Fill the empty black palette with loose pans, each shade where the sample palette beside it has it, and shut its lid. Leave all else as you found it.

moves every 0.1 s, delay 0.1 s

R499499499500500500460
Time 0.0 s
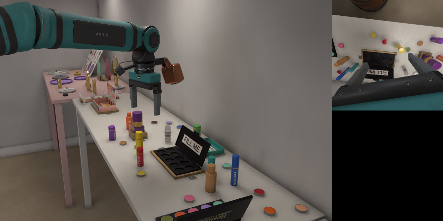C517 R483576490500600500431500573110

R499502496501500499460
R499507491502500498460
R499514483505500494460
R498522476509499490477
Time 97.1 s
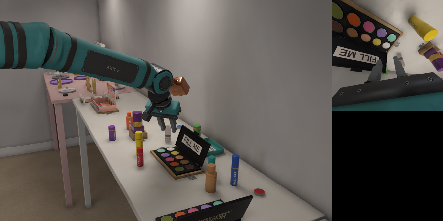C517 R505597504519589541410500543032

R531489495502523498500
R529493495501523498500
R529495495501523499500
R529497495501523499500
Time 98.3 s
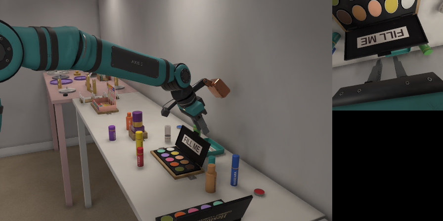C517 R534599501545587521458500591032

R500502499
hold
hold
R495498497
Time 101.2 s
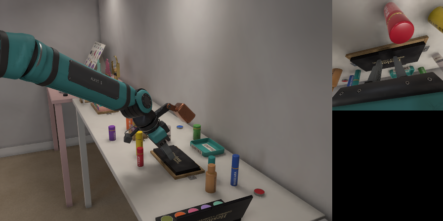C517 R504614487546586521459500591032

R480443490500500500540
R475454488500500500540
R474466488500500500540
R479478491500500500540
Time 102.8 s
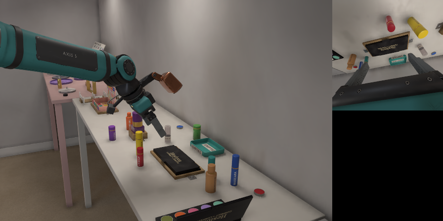C517 R493589481546586520459500591110

done
